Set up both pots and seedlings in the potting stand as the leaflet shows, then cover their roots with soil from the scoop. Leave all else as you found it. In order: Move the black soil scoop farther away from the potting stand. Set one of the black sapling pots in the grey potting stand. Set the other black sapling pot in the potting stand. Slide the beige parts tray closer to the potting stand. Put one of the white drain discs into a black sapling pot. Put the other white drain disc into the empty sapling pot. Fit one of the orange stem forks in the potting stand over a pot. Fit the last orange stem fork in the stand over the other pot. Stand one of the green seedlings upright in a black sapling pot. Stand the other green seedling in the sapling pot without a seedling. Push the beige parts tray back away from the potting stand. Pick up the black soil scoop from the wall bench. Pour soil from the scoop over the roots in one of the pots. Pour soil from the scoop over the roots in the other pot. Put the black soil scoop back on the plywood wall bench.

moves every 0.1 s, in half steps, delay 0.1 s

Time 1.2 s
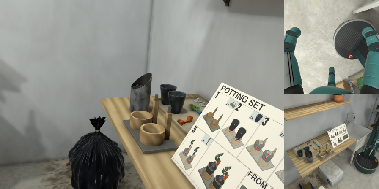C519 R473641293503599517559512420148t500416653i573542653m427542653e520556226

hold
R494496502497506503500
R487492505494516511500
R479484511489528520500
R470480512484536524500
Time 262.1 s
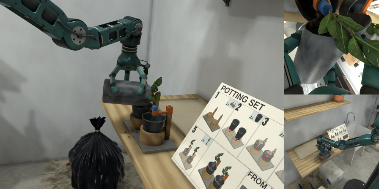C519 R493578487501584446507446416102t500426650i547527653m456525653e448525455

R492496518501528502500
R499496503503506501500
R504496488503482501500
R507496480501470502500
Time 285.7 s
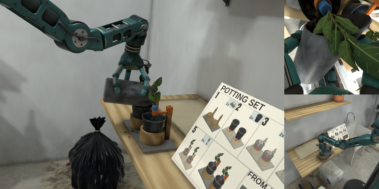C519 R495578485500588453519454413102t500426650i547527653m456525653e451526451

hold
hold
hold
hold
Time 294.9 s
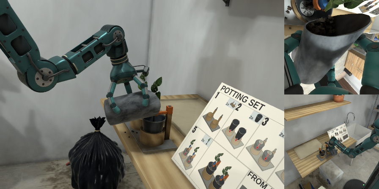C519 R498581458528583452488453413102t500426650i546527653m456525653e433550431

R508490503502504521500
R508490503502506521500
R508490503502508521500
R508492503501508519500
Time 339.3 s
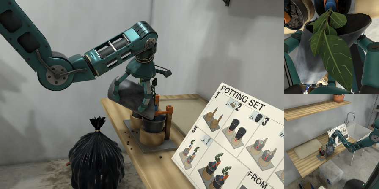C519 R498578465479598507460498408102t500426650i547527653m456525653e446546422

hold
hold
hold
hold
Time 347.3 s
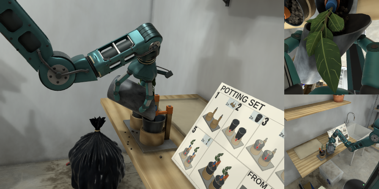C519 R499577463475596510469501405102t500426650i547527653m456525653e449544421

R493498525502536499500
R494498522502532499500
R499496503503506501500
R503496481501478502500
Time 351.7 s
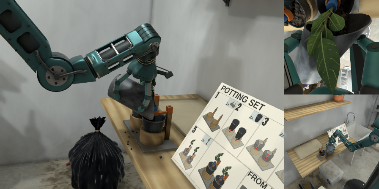C519 R498577465475596514460503408102t500426650i547527653m456525653e447546420

hold
hold
hold
hold
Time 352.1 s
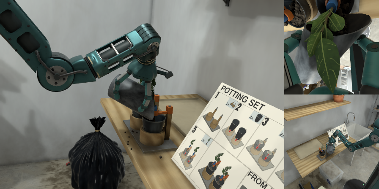C519 R498577465475596514460503408102t500426650i547527653m456525653e447546420

hold
hold
hold
hold
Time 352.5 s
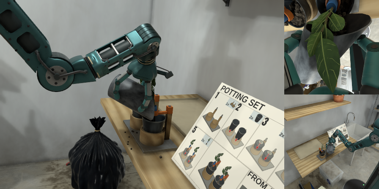C519 R498577465475596514460503408102t500426650i547527653m456525653e447546420

hold
hold
hold
hold
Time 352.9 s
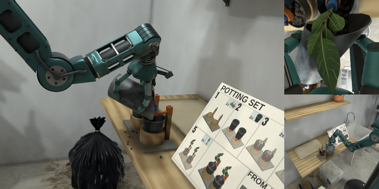C519 R498577465475596514460503408102t500426650i547527653m456525653e447546420

hold
hold
hold
hold
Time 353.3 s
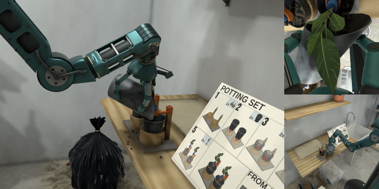C519 R498577465475596514460503408102t500426650i547527653m456525653e447546420

hold
hold
hold
hold
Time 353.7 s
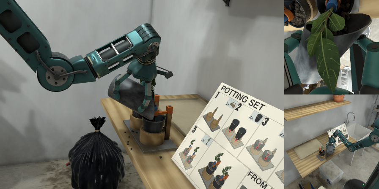C519 R498577465475596514460503408102t500426650i547527653m456525653e447546420

hold
hold
hold
hold
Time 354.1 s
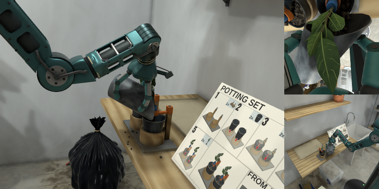C519 R498577465475596514460503408102t500426650i547527653m456525653e447546420

hold
hold
hold
hold
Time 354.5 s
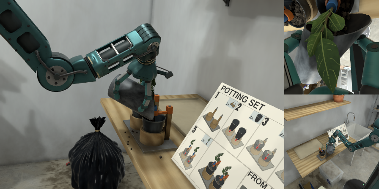C519 R498577465475596514460503408102t500426650i547527653m456525653e447546420

hold
hold
hold
hold
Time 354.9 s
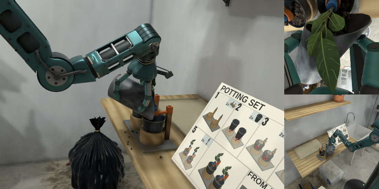C519 R498577465475596514460503408102t500426650i547527653m456525653e447546420

hold
hold
hold
hold
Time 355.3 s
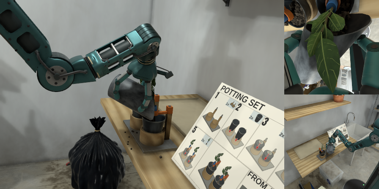C519 R498577465475596514460503408102t500426650i547527653m456525653e447546420

hold
hold
hold
hold
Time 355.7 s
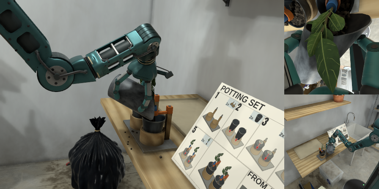C519 R498577465475596514460503408102t500426650i547527653m456525653e447546420

hold
hold
hold
hold
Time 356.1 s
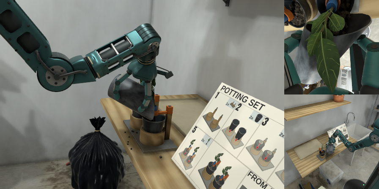C519 R498577465475596514460503408102t500426650i547527653m456525653e447546420

hold
hold
hold
hold
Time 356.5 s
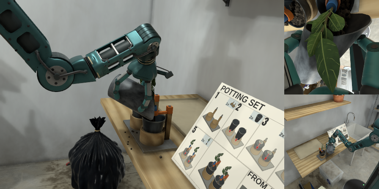C519 R498577465475596514460503408102t500426650i547527653m456525653e447546420

hold
hold
hold
hold
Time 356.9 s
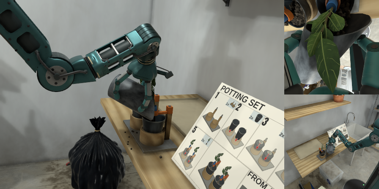C519 R498577465475596514460503408102t500426650i547527653m456525653e447546420

hold
R501498497500498500500
R504498488500484500500
R504496483501472502500
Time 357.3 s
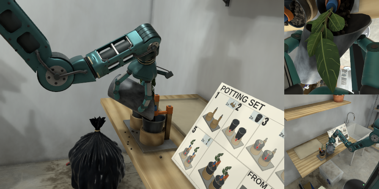C519 R498577465475596514461503408102t500426650i547527653m456525653e447545420

R502496495501490502500
R496498512500518500500
R495498524500532500500
R494498522500528500500
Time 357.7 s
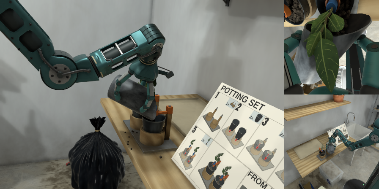C519 R499577464474596512465503406102t500426650i547527653m456525653e449545420

R498498505500502500500
R502498484500474500500
R508498473500462500500
R509498475503464501500
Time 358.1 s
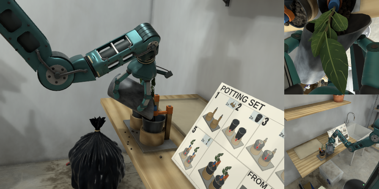C519 R498577466475596512463502407102t500426650i547527653m456525653e448545421

R501498491503490501500
R494496511503518501500
R492498523501532502500
R495496519500528500500
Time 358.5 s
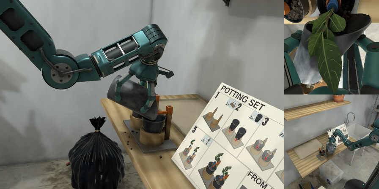C519 R499577464473596511471503404102t500426650i547527653m456525653e450544420

R498498501500502500500
R506498483503476501500
R510498472503462501500
R509498475503464501500
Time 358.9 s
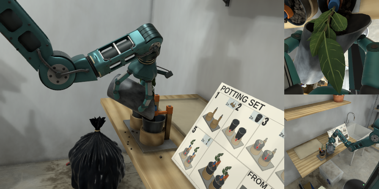C519 R498577465473596512468503405102t500426650i547527653m456525653e449544420

R501496493500490500500
R494496511500518500500
R491498521501530502500
R493498520501528502500
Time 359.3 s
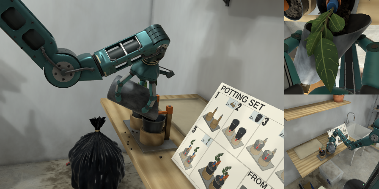C519 R499577462472596510476504403102t500426650i547527653m456525653e451543420

R501498502502504499500
R506498483502476499500
R510498472503460501500
R512496476503462501500
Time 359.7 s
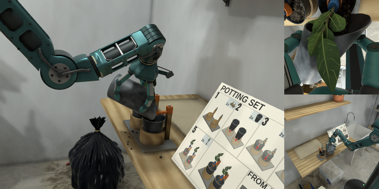C519 R499577463472595512473504404102t500426650i547527653m456525653e450543420

R503498492501490502500
R494498511501518502500
R489498522500532500500
R490496519500530500500
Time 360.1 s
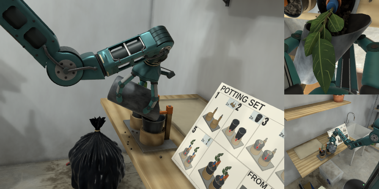C519 R500577461471595510482505402102t500426650i547527653m456525653e453542420

R498496501503504501500
R508498482503474501500
R514498475500460500500
R512498478500464500500
